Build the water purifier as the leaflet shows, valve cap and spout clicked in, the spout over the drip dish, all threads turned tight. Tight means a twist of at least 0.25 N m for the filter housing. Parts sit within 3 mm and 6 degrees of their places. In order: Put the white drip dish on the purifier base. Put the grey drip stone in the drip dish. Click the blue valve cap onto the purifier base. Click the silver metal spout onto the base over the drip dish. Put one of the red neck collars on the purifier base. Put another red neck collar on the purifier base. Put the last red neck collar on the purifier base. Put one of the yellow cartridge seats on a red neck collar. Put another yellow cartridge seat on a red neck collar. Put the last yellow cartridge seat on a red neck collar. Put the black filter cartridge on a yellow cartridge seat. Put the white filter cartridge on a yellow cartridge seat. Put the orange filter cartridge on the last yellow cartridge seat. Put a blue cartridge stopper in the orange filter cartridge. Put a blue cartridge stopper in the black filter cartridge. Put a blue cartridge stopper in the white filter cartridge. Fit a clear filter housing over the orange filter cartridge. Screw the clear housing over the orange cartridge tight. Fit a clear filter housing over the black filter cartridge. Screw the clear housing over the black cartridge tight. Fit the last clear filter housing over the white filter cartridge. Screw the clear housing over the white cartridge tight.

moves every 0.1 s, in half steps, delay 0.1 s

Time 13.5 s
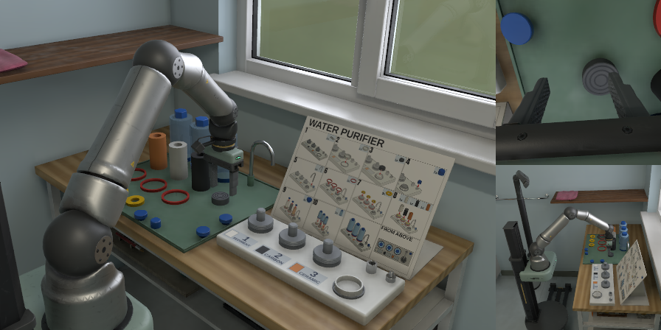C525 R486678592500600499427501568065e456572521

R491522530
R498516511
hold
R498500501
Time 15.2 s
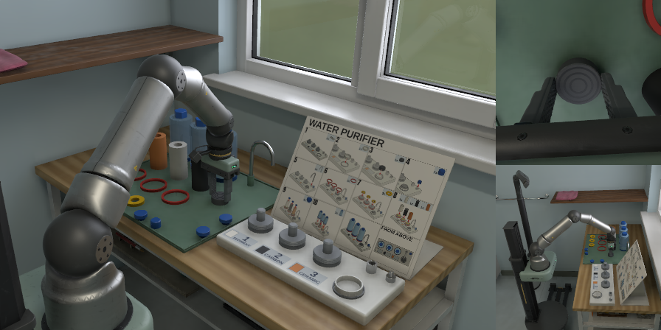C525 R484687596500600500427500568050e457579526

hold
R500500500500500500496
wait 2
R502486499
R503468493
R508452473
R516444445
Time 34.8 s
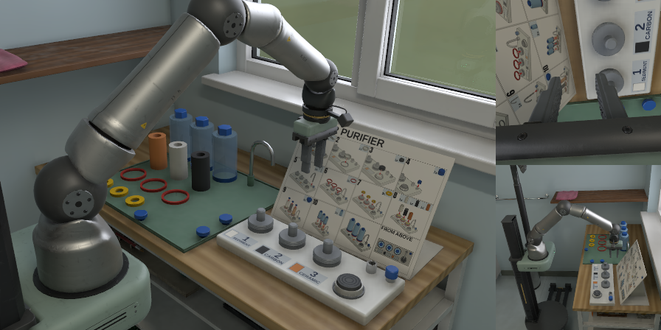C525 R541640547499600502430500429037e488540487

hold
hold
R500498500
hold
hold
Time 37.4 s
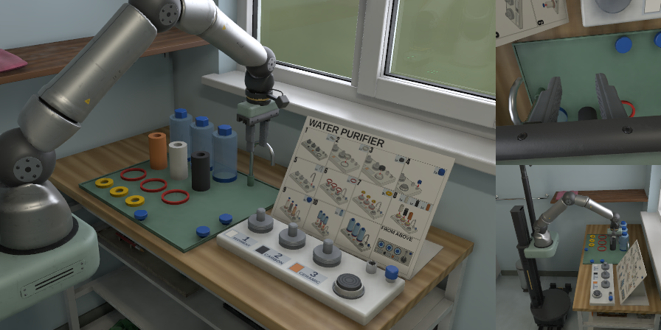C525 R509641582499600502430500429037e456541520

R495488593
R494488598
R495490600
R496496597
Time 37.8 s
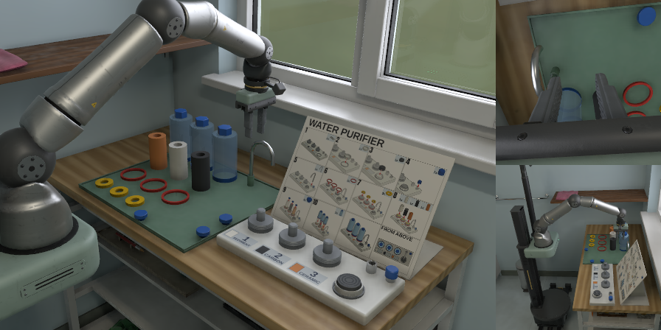C525 R508638602499600502430500429037e457551532

R495506585
R497514570
R499518542
R500518517
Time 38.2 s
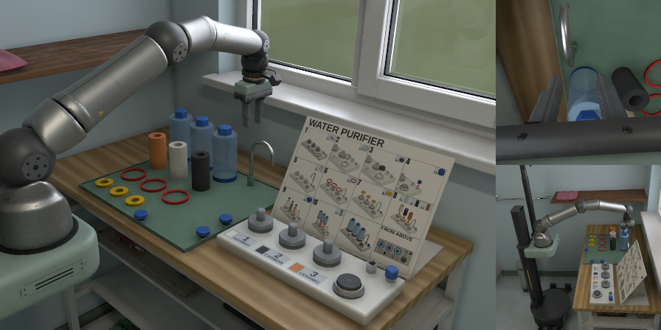C525 R507639621498600501430500429037e457567546

R501510504
hold
hold
hold
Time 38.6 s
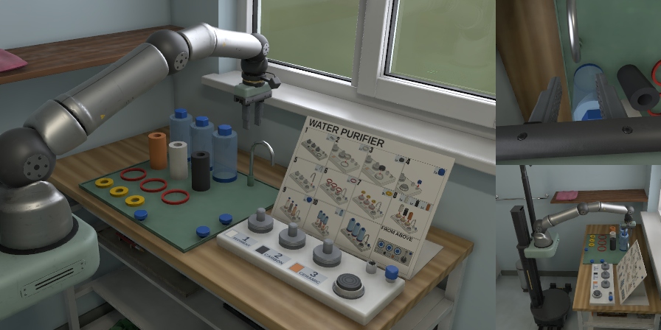C525 R507641623499600502430500429037e457570548

hold
R501514502
R503532501
R503558501
R503576501
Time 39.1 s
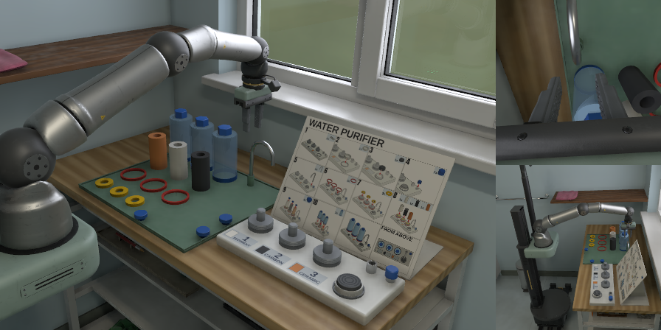C525 R507646623499600502430500429037e458573549

R500582500
R500572500
R500550500
R500530500
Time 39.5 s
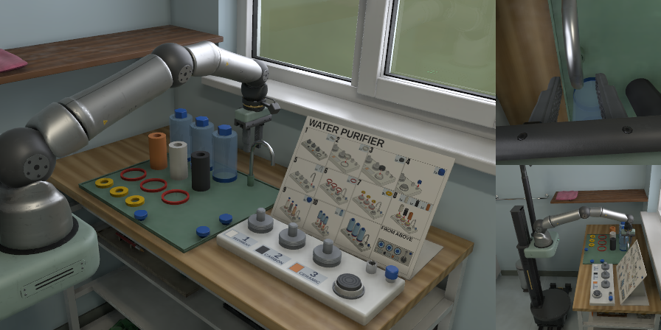C525 R507663623499600502430500429037e459580550

R500512500
hold
hold
R500500500500500500463
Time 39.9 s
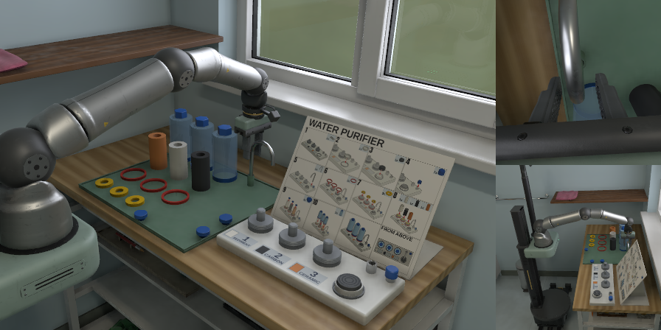C525 R507665623499600502430500429037e459580550

hold
hold
hold
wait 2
R500486500
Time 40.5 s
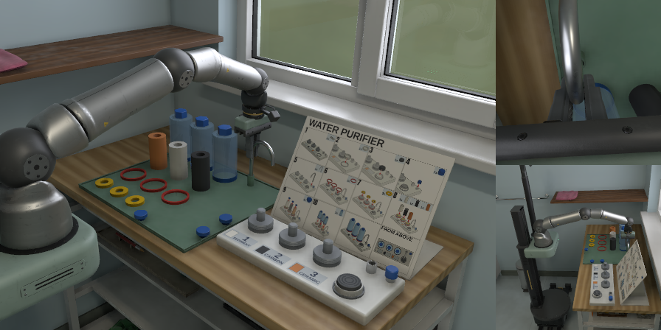C525 R507665623499600502430500429011e459581550

R502468499
R502450499
R503440491
R509446460499506498500
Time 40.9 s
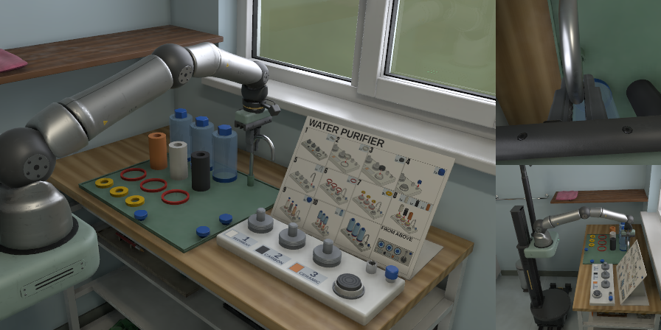C525 R507657623498600502430500429011e459575549

R517456426499514498500
R524470407500526500500
R524484399500534500500
R521492396498536501500
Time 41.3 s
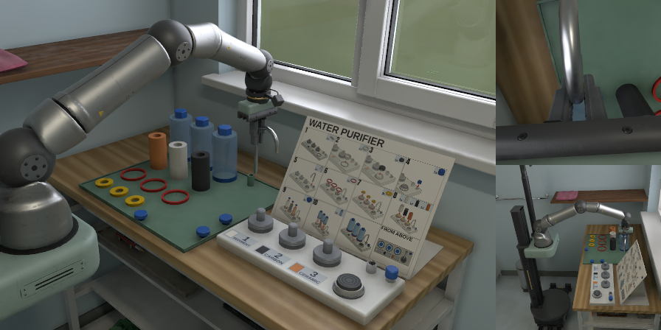C525 R512649606500600502420501440011e460557536

R523492395498536501500
R526494395498536501500
R526494395498536501500
R527494397500538500500
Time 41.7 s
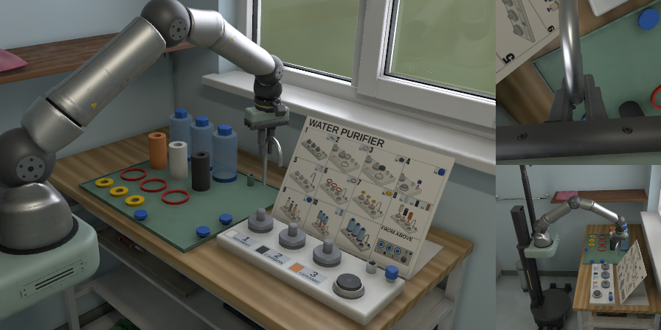C525 R516648586500600502408500461011e460549527

R531494399499538498500
R538494399497536499500
R543496403498536501500
R547494405500536500500
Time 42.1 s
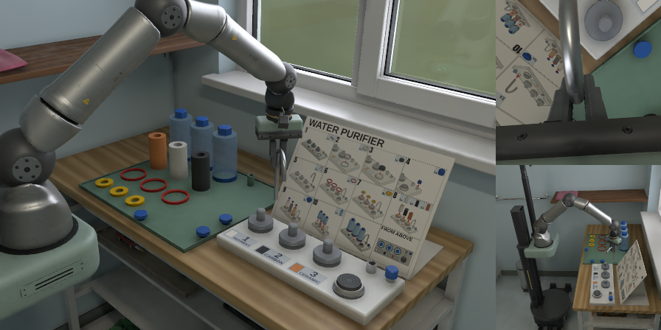C525 R524647563501600501401501489011e460543517

R554494408500536500500
R559494412498536501500
R562496414498538501500
R569494420499536498500
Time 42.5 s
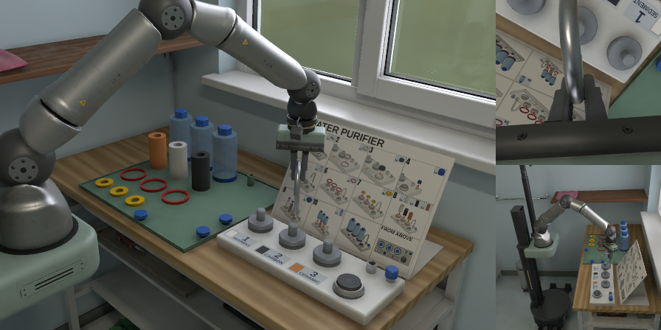C525 R535645543500600501402500518011e464543509

R574494423499536498500
R579496427500536500500
R580496429500536500500
R580498429500536500500
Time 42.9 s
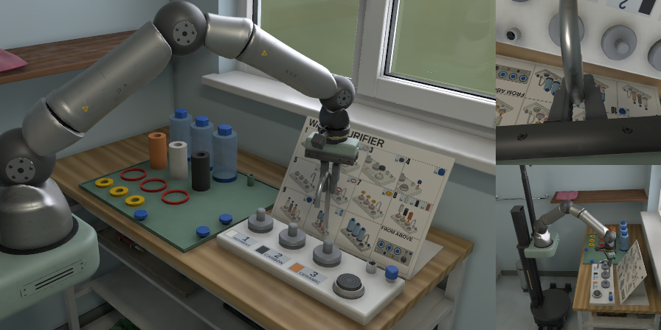C525 R554644523500600500412500548011e474553502

R578504433499534498500
R569512438499526498500
R557518449500516500500
R536520468500508500500
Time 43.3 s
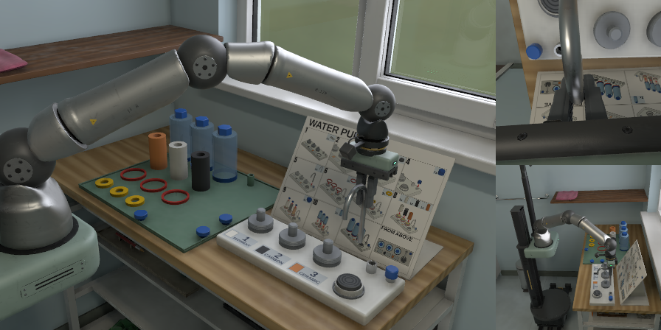C525 R570646509500600500425500566011e484569497

R517520486
R505510497
hold
hold
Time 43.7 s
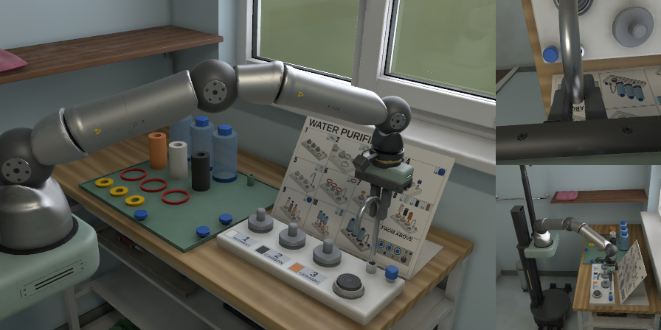C525 R574649506500600500427500568011e486573496

hold
R500508500
R500518500
R500526500
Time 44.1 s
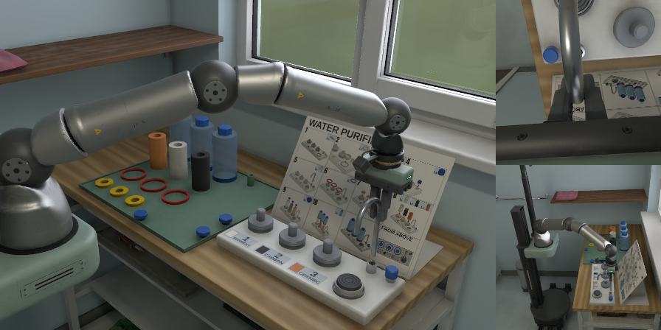C525 R574650506500600500427501568011e486574496

R500530500
R500526500
R500518500
R500508500
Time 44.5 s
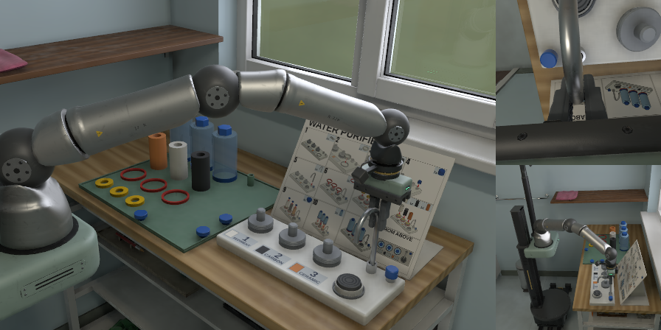C525 R574656506500600500427501568011e486576496

hold
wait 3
R500508500
R500516500
R500518500
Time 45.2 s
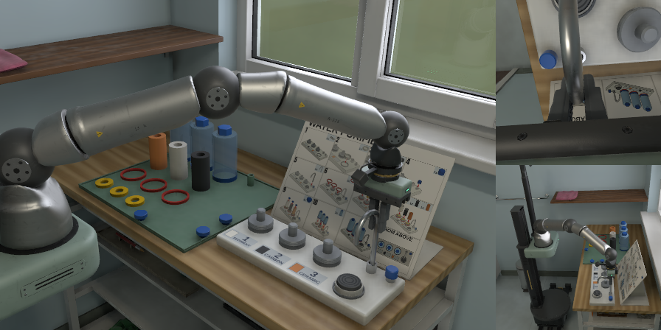C525 R574658506500600500427501568011e487577496

R500518500
R500518500
R500524500
R500530500
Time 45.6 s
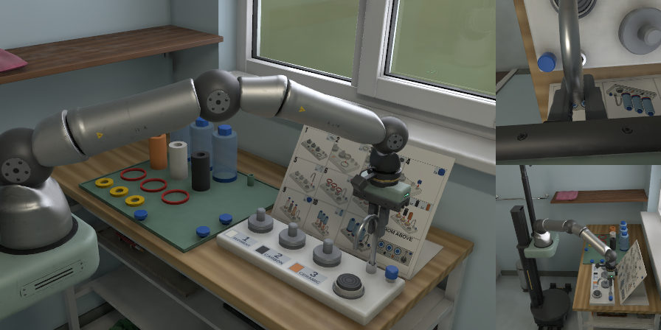C525 R574660506501600500427501568011e487578496

R500534500
hold
R500534500
hold
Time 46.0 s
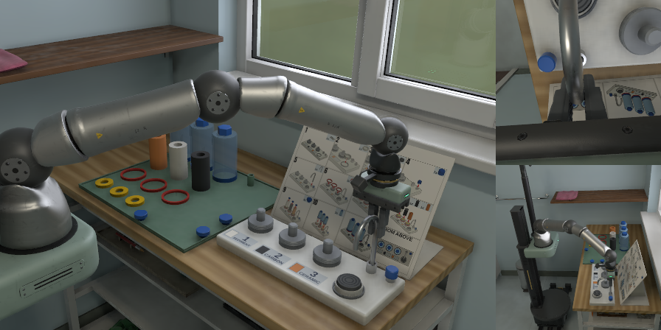C525 R574660506501600500427501568011e487579496

hold
R500518500
R500506500
R500500500
R500496500
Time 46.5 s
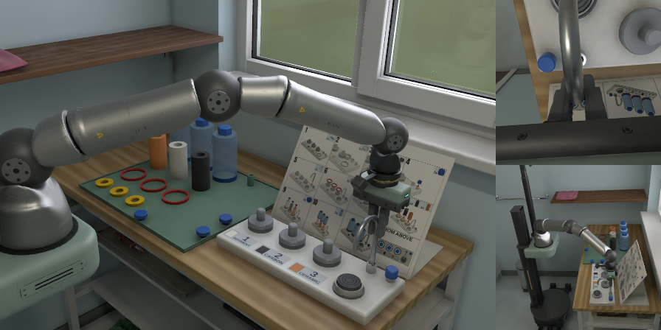C525 R574660506500600500427500568011e487578496

hold
hold
R500496500500500500523
R500494500
R500482500
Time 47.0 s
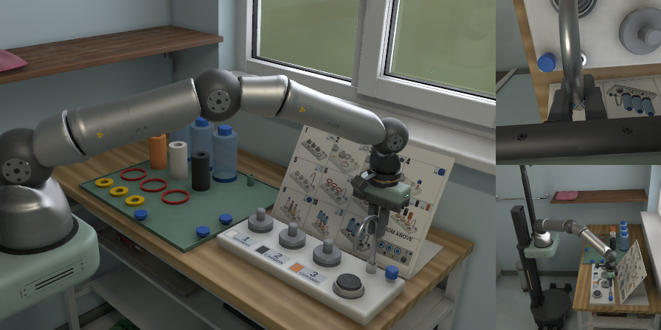C525 R574659506501600500427500568031e487577496

R500466500
R500436500
R492416503500500500503
R466428514
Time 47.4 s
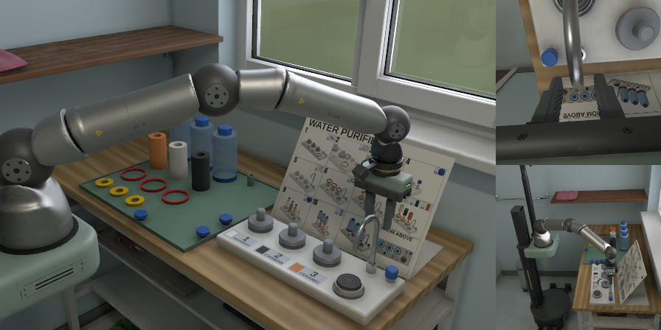C525 R574649506501600500427501568037e485571496

R437456528498500501512
R415486536
R406508540500500500511
R402520540
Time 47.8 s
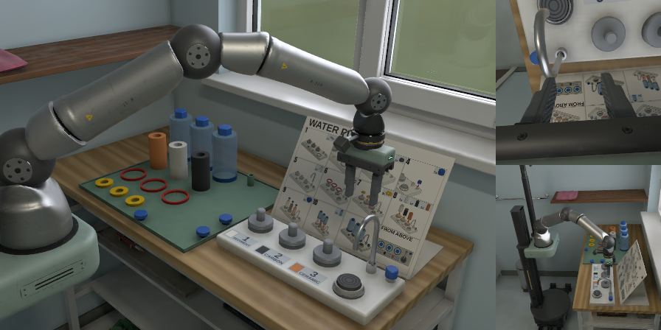C525 R559641512501600499427501568060e473550500

R400526541501500502511
R402528540
R402526540499500503511
R401526543
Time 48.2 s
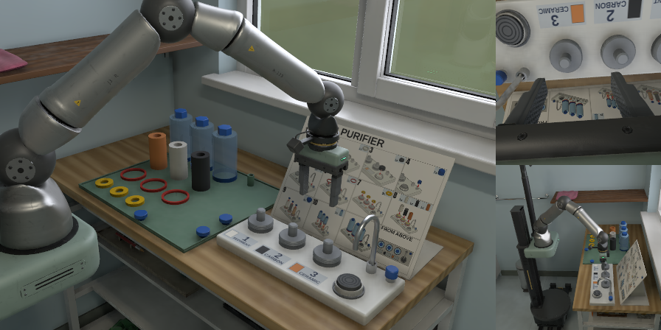C525 R540646520501600500427501568071e464541502

R405528545500500500512
R407528549
R408526553
R410526556
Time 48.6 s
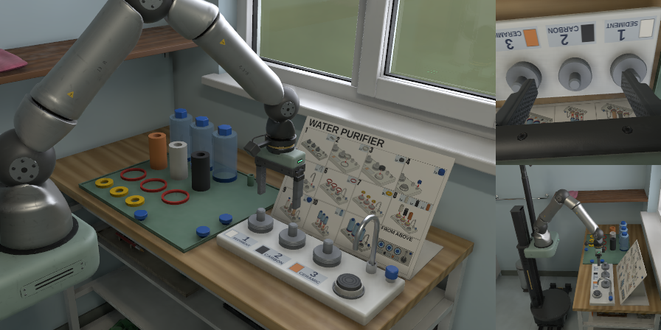C525 R516653531501600500427501568094e452532509

R414528558
R417530563
R418528568499500503503
R423526572
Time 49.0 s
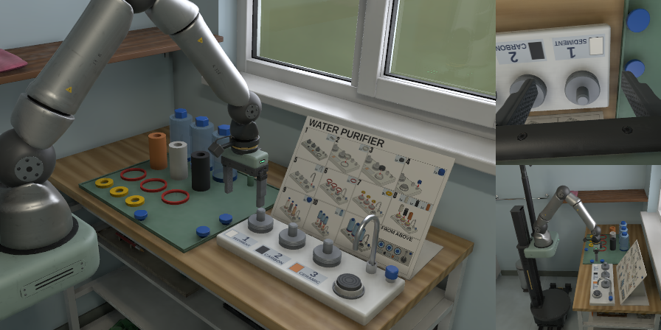C525 R496659545501600500427501568094e445531517

R427528574
R429528577
R431528580
R435528583
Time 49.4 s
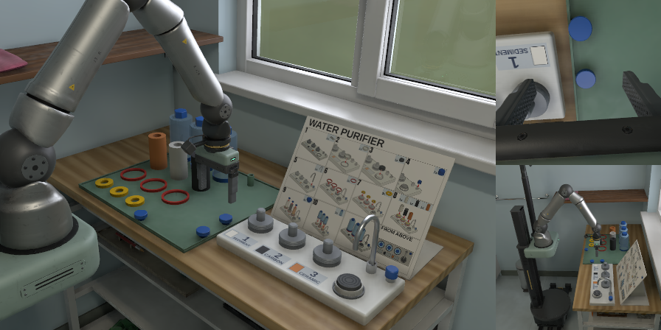C525 R480665561500600499427500568097e439533528

R438528586
R440528587502502499500
R440530587
R440532587
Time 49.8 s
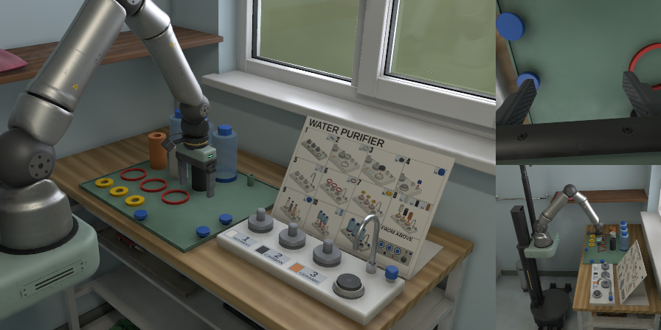C525 R468671578500600499427501568097e435538538

R442536583
R449540571
R459540557
R476532536
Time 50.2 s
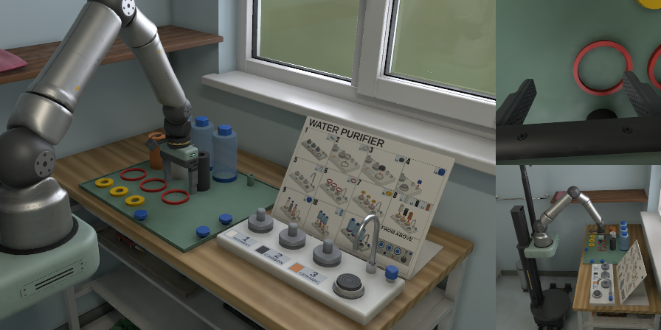C525 R455679595500600499427501569097e428546550

R490524517
R496514505
hold
hold
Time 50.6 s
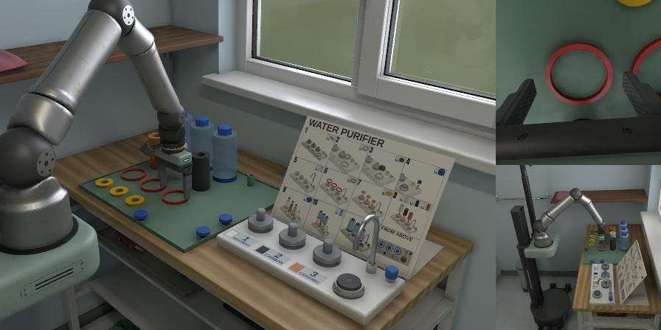C525 R451684601500600500427500569097e427551555

hold
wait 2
R502500499
hold
hold
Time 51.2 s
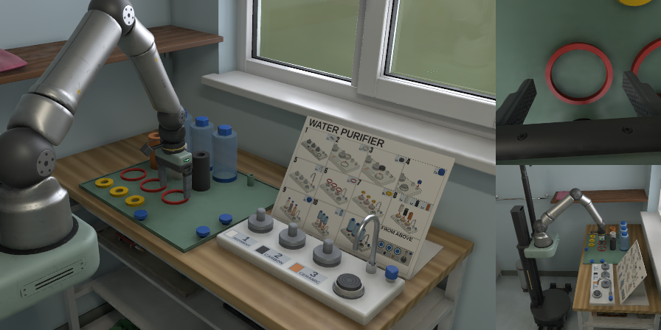C525 R451684600500600500427500569097e427551555

hold
R500510500
R500522500
R501524502
R499520503
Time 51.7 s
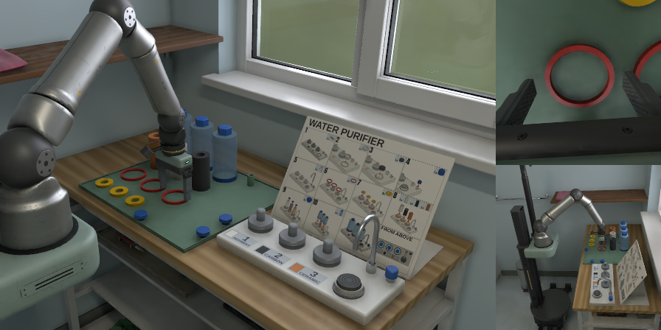C525 R451687600500600500427500569097e427553556

hold
hold
hold
R502500499500500500480
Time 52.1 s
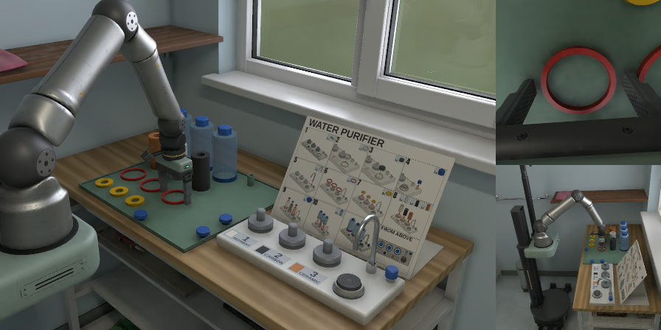C525 R451689601500600500427500569097e428555557

R500502500
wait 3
R500502500500500500495
hold
hold
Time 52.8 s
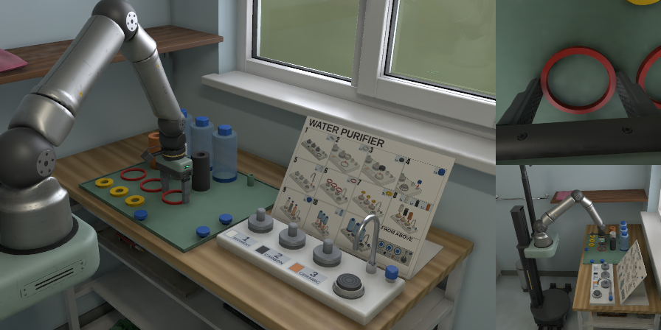C525 R451689601501600500427500569081e428555557

R499488498
R503472493
R519460468
R536458439
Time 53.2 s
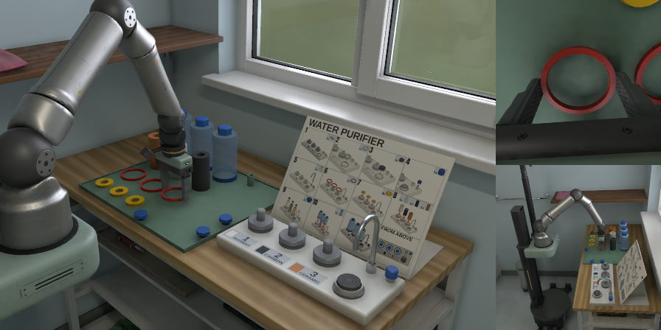C525 R453684598501600500427501569081e428550554

R545464421
R549472416
R551478412498500501500
R550482410
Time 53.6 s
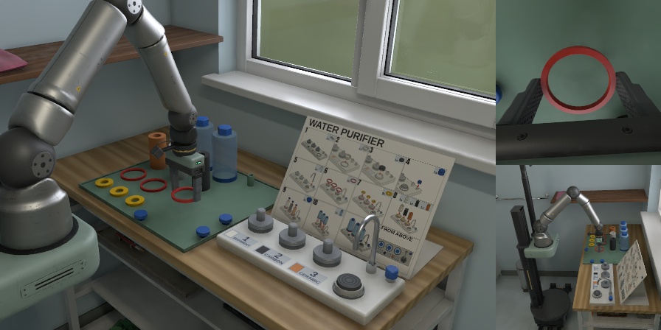C525 R464677579500600500427500568081e435541542

R553484411
R556482411
R558482415
R563484418
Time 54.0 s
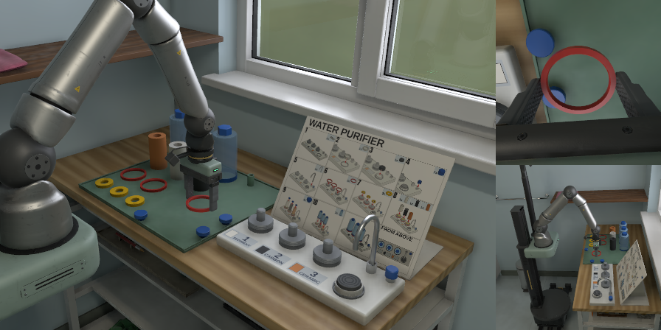C525 R475674562500600500427500568081e441537532

R569482424
R574482428
R578482433
R584484438
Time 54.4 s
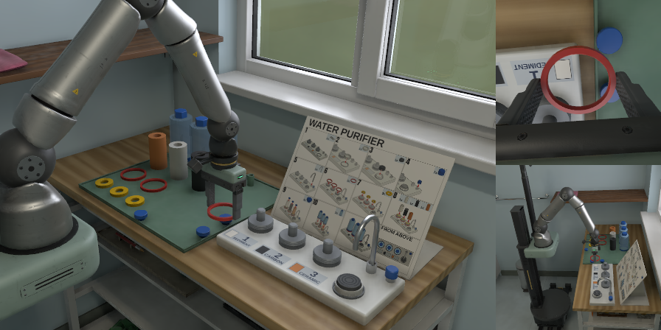C525 R491670545500600500427500568081e449535520

R587484443
R588484448
R591482453
R594482458
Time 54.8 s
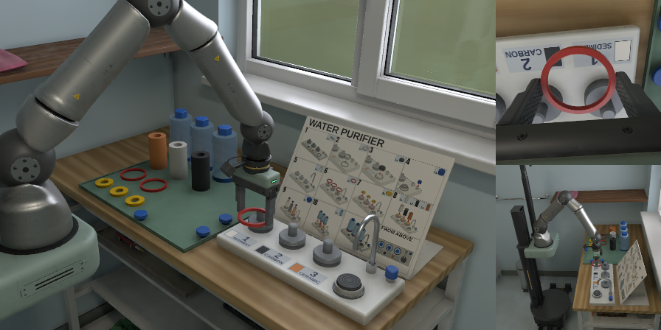C525 R510666533500600500427500568081e457537511

R596486459
R597486461501500497500
R597488461
R593492463
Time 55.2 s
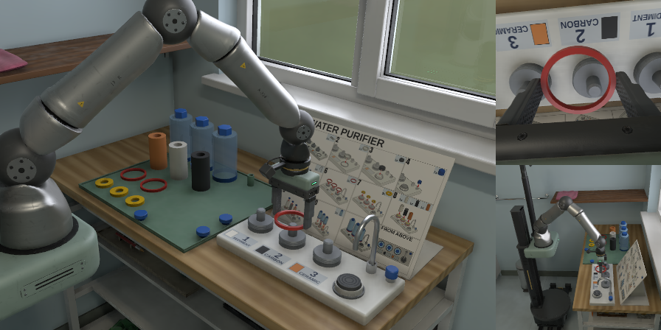C525 R532663524500600500427500569081e465543505

R584502467
R569510473
R544516482
R522518493
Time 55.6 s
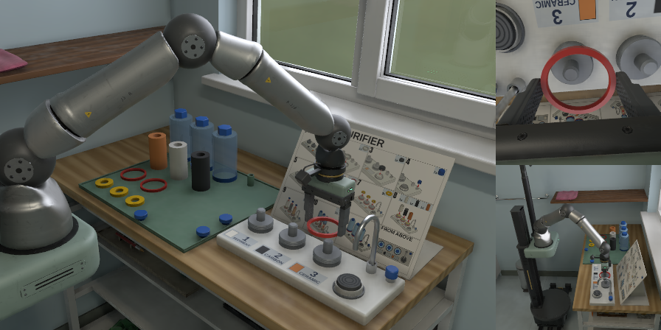C525 R549664518500600500427500569081e475554501

hold
R502502499
hold
hold
R500516500
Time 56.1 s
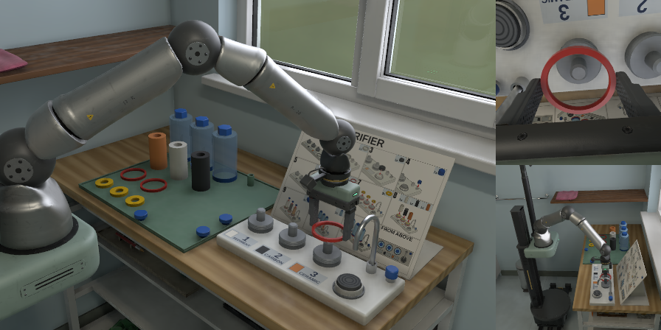C525 R550665517501600500427501569081e477556500

R500532500
R500548500
R500554500
R500552500
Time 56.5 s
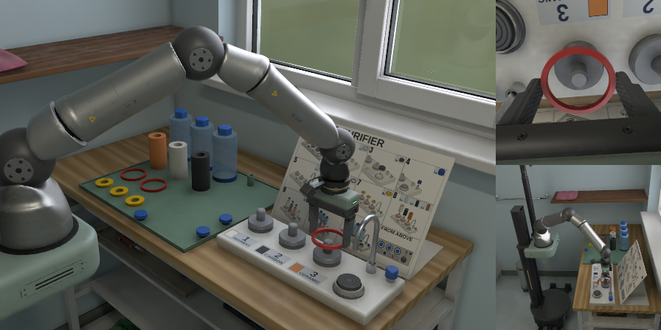C525 R550674517501600500427500569081e480562501

R500544500
R500534500
R500526500
R500514500
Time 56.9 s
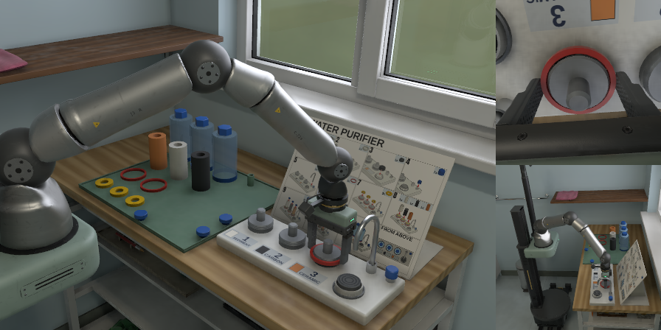C525 R550682517501600500427501569081e481566502

hold
hold
R500500500500500500513
hold
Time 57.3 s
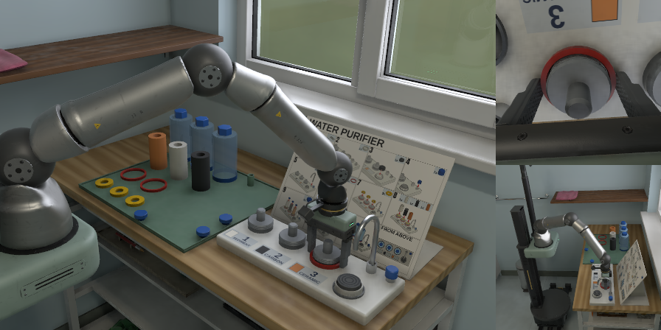C525 R550684517501600500427501569081e482567502

R500498500
hold
R500498500
R500486500
